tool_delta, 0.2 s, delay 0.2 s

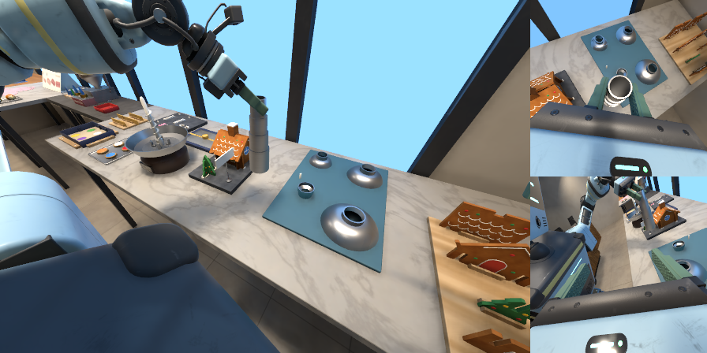R 294 126 93, -90 18 40, 44 28 85, 110. L -15 133 408, 67 71 22, 33 -1 -95, 36. Base. Camera 438, 0 64 77, 100 0 0

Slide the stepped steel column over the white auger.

R500500500 L500423430519501481464 B500500500
